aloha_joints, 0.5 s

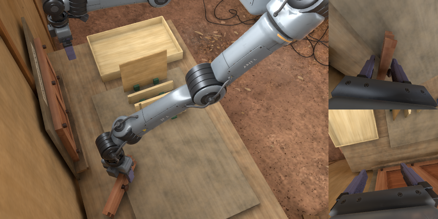R joints 27 1 2 75 -1 -102 -2, 582 -270 277, 0 0 -100, 0 100 0, 94. L joints 35 -5 -7 27 16 -67 41, 539 211 64, -9 12 -99, -72 68 14, 46. Torso joints 786. Base. Camera 557 682 1180, -19 -51 -84, -93 36 -1
[0.602, -0.089, -0.125, 0.466, 0.272, -1.165, 0.717, 0.49, 0.473, 0.020, 0.041, 1.305, -0.009, -1.778, -0.037, 1.00, 0.786, 0.000, 0.000, 0.000]

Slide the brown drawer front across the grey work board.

[0.644, -0.091, -0.116, 0.365, 0.237, -1.103, 0.748, 0.07, 0.474, 0.019, 0.042, 1.305, -0.010, -1.778, -0.037, 1.00, 0.786, 0.000, 0.000, 0.000]
